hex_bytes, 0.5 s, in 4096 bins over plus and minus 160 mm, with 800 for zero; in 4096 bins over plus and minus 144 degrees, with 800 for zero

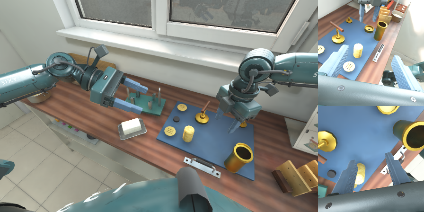R 222 358 281, 0 100 -1, 33 -1 -94, 51. L -53 260 292, 90 42 -10, -11 0 -99, 78. Base. Camera 513, 0 70 71, 100 0 0

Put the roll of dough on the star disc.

44C55F9FE80080080088F8008008008008008004A7800800800
